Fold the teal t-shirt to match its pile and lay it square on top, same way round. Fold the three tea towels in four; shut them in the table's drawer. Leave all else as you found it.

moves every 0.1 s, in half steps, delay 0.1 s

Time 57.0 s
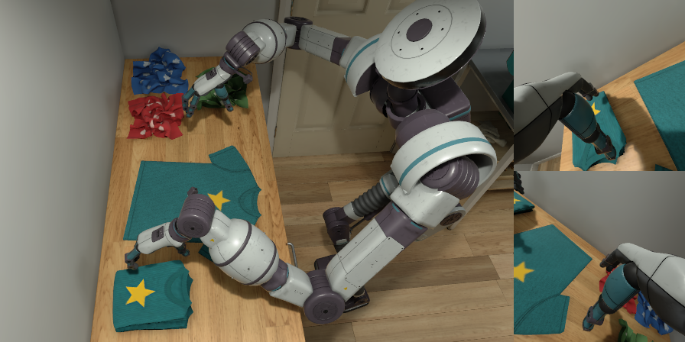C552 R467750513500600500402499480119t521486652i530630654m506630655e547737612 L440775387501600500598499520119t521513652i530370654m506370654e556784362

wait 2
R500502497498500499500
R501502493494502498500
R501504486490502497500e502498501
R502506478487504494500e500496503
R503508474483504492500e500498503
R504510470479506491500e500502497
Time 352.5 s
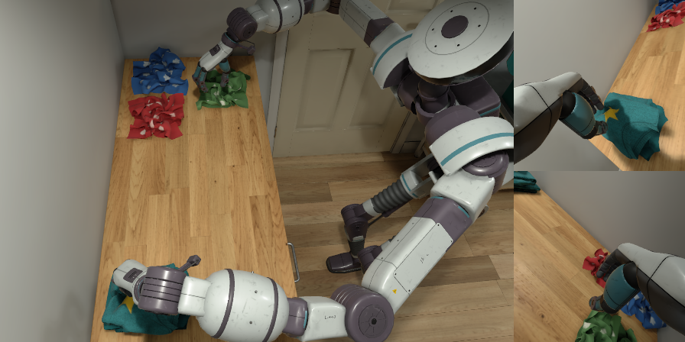C552 R467758554500600500407500463049t522523653i530593655m506593655e585706631 L437755352498600501585503448029t521467654i530417655m506417654e566730332

L536516526509480520500
L534518528509480518500
L531520528509482518500
L530520529509482518500
L531520528509482518500
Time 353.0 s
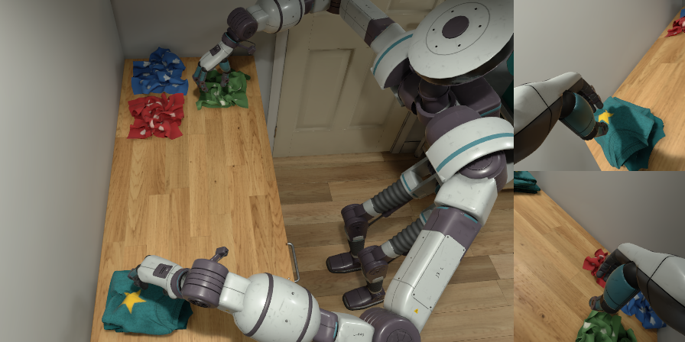C552 R468758554500600500407500463049t522523653i530593655m506593655e585706631 L444758358482598505591519463035t521470654i530414655m506414655e583743323

L533520529509480518500
L533522529508480519500
L532530531507482521500
L529536531504482524500
L531542532501480524500
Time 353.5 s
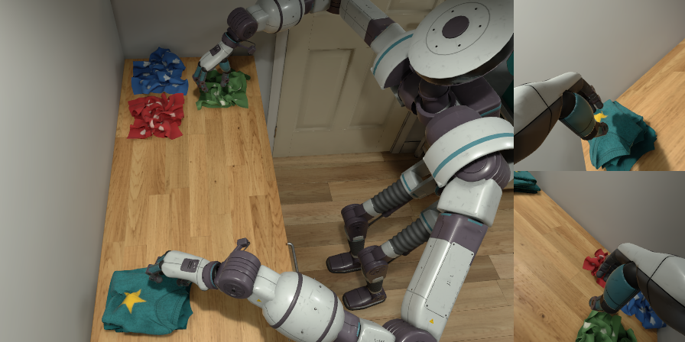C552 R468758554500600500407500463049t522523653i530593655m506593655e585706631 L453764367463593507591538482035t521470654i530414655m506414655e599755320

L531544532501480524500
L531544532501480524500
L529544534503480525500e553592553
L529544534501478527500
L526542531501480524500
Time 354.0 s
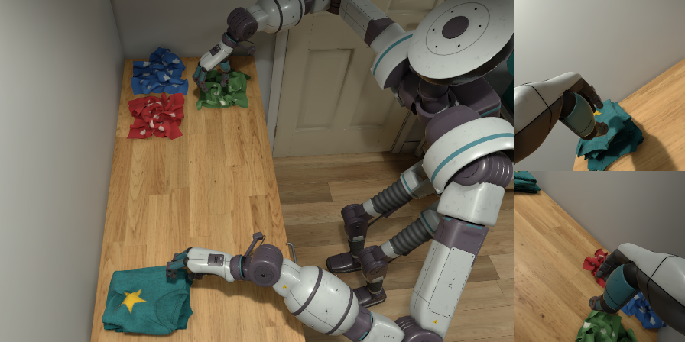C552 R468758554500600500407500463049t522523653i530593655m506593655e585706631 L460774374443582501582557498035t521470654i530414655m506414655e613774328

L516528518499486514500
hold
L498502499
hold
hold
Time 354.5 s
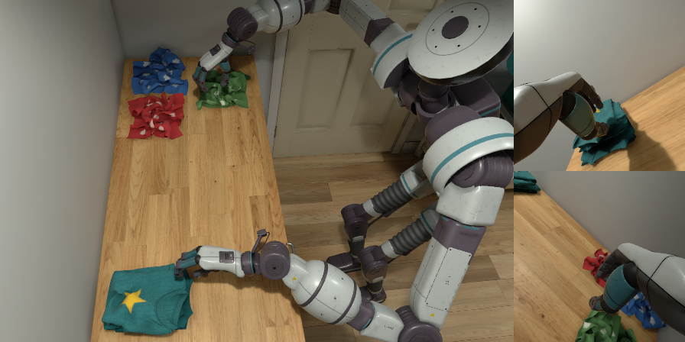C552 R468758554500600500407500463049t522523653i530593655m506593655e585706631 L462779377436577496577564505035t521470654i530414655m506414655e620788339

hold
L496510499
L491520498
L488526498502500501500
L487526497
L487526497
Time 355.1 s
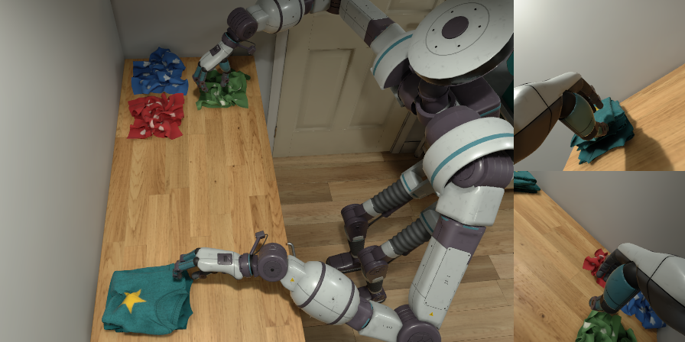C552 R468758554500600500407500463049t522523653i530593655m506593655e585706631 L461782377436577496577564505035t521470654i530414655m506414655e619789341

L487524497500498500500
L485518496
L483508496
L481504495
L483504496
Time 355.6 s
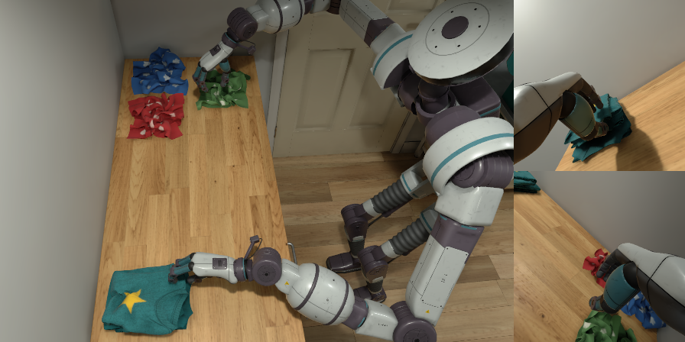C552 R468758554500600500407500463049t522523653i530593655m506593655e585706631 L457787376436577496576564506035t521470654i530414655m506414655e618791344

L488504498
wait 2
Lt500501499
hold
L500500500t500494500i500504500m500504500
Lt500496500i500505500m500505500
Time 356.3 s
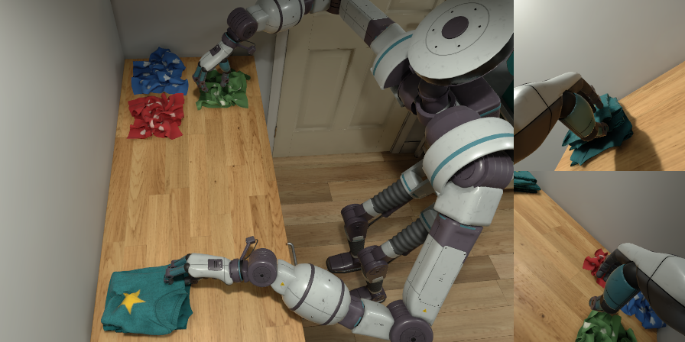C552 R468758554500600500407500463049t522523653i530593655m506593655e585706631 L455787376436577496576564506036t521470653i530414655m506414655e616791344

Lt500496500i500505500m500505500
Lt500496500i500506500m500505500
Li500506500m500505500
Lt500496500i500506500m500505500
Lt500495500i500506500m500505500
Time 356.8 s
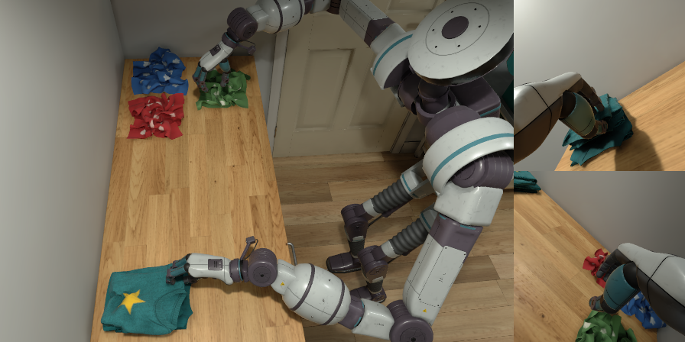C552 R468758554500600500407500463049t522523653i530593655m506593655e585706631 L455787376436577496576564506022t521464653i530422655m506421655e616791344

Lt500495500i500506500m500505500
Lt500495500i500506500m500505500
Lt500495500i500506500m500505500
Lt500495500i500506500m500505500
Lt500495500i500507500m500505500
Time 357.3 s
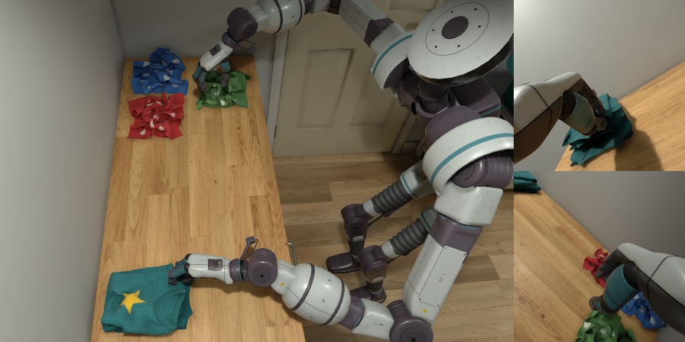C552 R468758554500600500407500463049t522523653i530593655m506593655e585706631 L455787376436577496576564506007t522458653i530431655m506429655e616791344

Lt500495500i500507499m500505500
Lt500495500m500505500
Lt500493500m500506500
Lt500496499m500501500
Lt501483494i499513495m500505497
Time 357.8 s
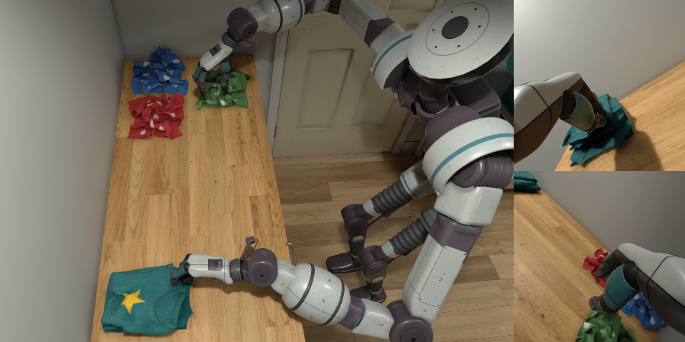C552 R468758554500600500407500463049t522523653i530593655m506593655e585706631 L455787376436577496576564506000t522454655i530436655m506437655e616791344

Lt503470488i498521491m500509495
Lt505460482i498527487m501512493
Li497526488
Li495525488m501510494
Lt505463483
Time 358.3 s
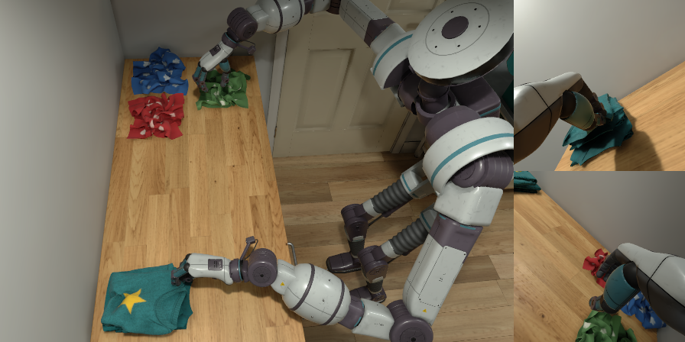C552 R468758554500600500407500463049t522523653i530593655m506593655e585706631 L455787376436577496576564506000t520452654i530437655m507439654e616791344

hold
hold
Lm502510495
hold
hold
hold
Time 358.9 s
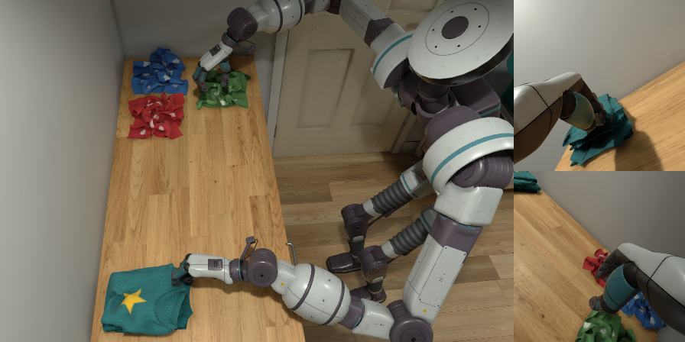C552 R468758554500600500407500463049t522523653i530593655m506593655e585706631 L455787376436577496576564506000t520452654i530437655m506440654e616791344

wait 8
L502492504500498500500
L503486505500496500500
L504480508500496500500e493500505
L502482510498496499500e492502507
L502488517498492499500e491514524
L502498522500486500500e491528544
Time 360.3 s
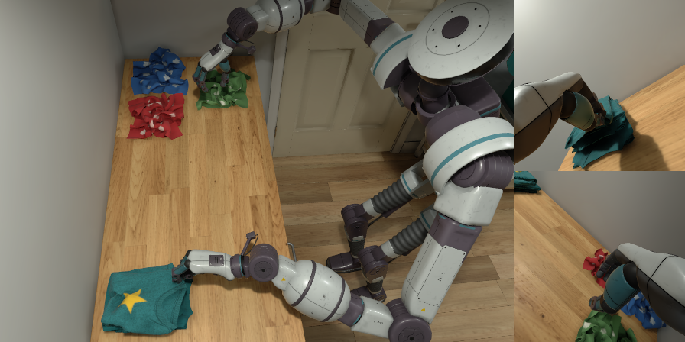C552 R468757554500600500407500463049t522523653i530593655m506593655e585706631 L455784377436577494576564507000t520452654i530437655m506440654e615791346

L501500527500484500500e490532554
L501500527500484500500
L503500525500484500500
L503500525500484500500
L501500524499486502500
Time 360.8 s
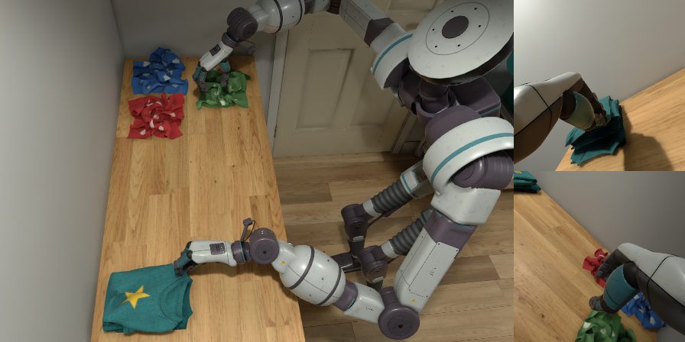C552 R468758554500600500407500463049t522523653i530593655m506593655e585706631 L456783382437577487575564516000t520452654i530437655m506440654e612798358

L501500524499486502500
L500502516498490499500
hold
L500500500
hold
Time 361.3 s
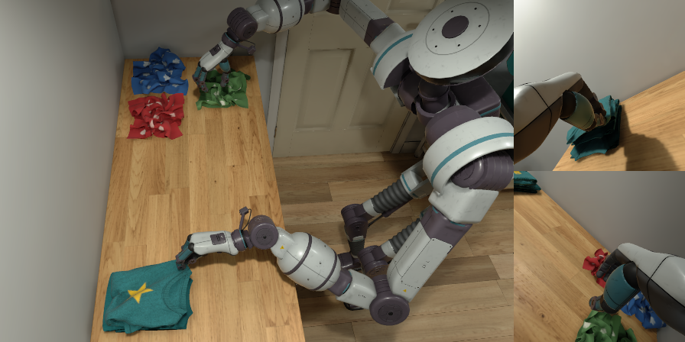C552 R468758554500600500407500463049t522523653i530593655m506593655e585706631 L456783387439577480573564523000t520452654i530437655m506440654e610802368

hold
hold
hold
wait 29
L501504498
L501510498
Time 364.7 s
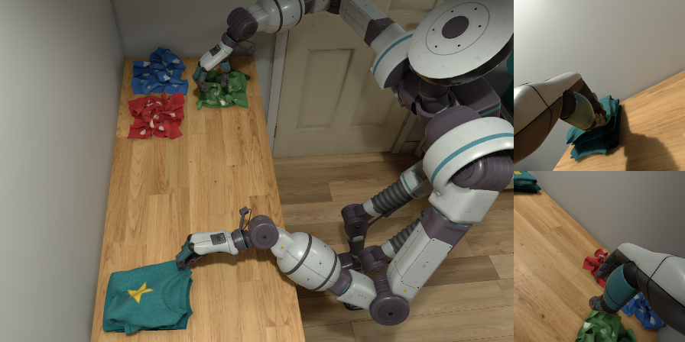C552 R468758554500600500407500463049t522523653i530593655m506593655e585706631 L456783387439577480573564523000t520452654i530437655m506440654e610802368

L501512496502500501500
L500512497
hold
hold
hold
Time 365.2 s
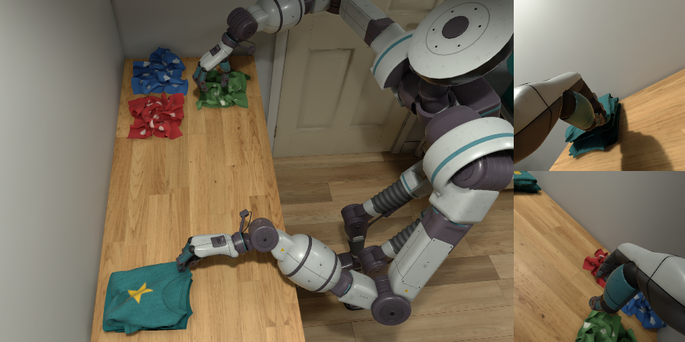C552 R468758554500600500407500463049t522523653i530593655m506593655e585706631 L456786387439577481573564524000t520452654i530437655m506440654e611803368

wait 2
Lt505467486i498522490m501507496
Lt503485493i499507496m500496499
Lt501506498i499488500m500486500
Lt501514500i499483501m500486500
Lt502517501i499480500m500482501
Lt500511501i500490499m500490501
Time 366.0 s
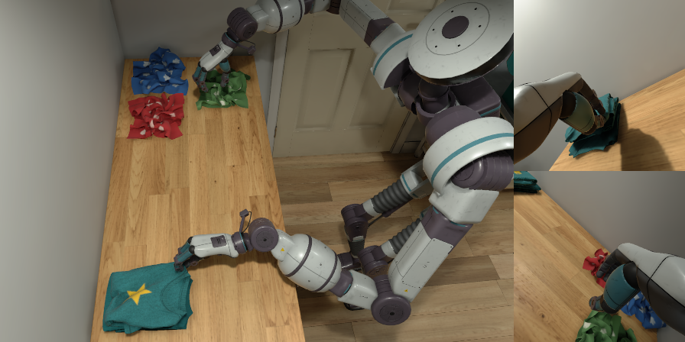C552 R468758554500600500407500463049t522523653i530593655m506593655e585706631 L456786387439577481573564524007t521455652i530428655m506428653e611803368

Lt500503500i500498499
hold
hold
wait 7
L504498501
L526488506498504499500
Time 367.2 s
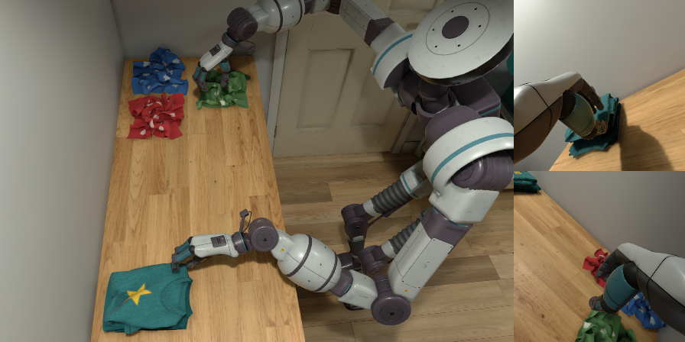C552 R468758554500600500407500463049t522523653i530593655m506593655e585706631 L456786387439577481573564524027t522465653i530419655m506418654e611803368

L543476507498510499500
L533462494499518492500
L508456478501524483500
L489450466503528477500e462414382
L488452464503530477500
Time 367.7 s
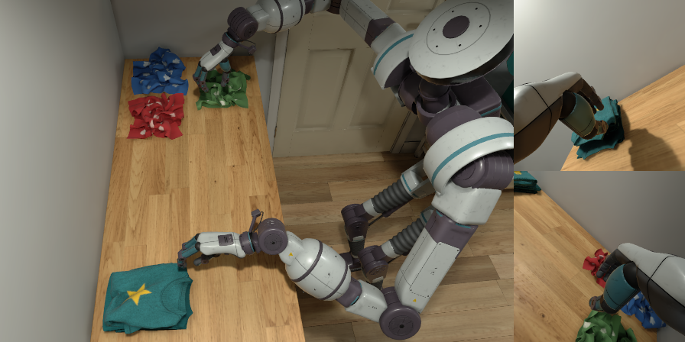C552 R468757554500600500407500463049t522523653i530593655m506593655e585706631 L462778385442581488580559513027t522465653i530419655m506418654e613798357

L489448466502530476500
L491450467502532476500
L489448466503532477500
L486450463503530477500
L477460456499530479500
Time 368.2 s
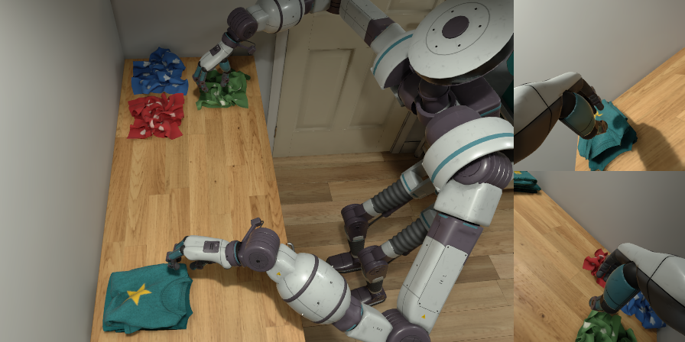C552 R468758554500600500407500463049t522523653i530593655m506593655e585706631 L460767378458591502590542491026t522465653i530419655m506418654e604775332

L467470448495532481500
L463474444494534482500
L460474445494532482500
L460476445493532484500
L461478446493532484500
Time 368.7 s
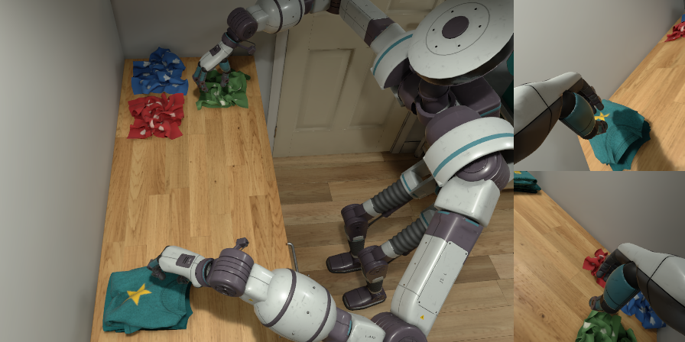C552 R468758554500600500407500463049t522523653i530593655m506593655e585706631 L452760365476597506590525464026t522465653i530419655m506418654e592756324

L461478446493532484500
L460478447493532484500
L460476447491532485500
L462478449490532484500
L462478449490532484500
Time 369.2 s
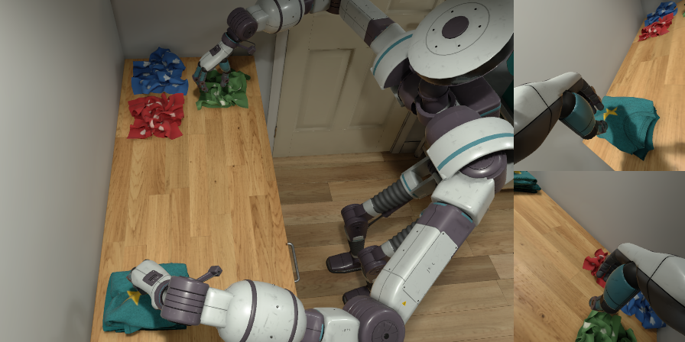C552 R468758554500600500407500463049t522523653i530593655m506593655e585706631 L443755351491599505578510438026t522465653i530419655m506418654e574741329

L465480451490528484500
L478486470493518489500
L492494488
hold
hold
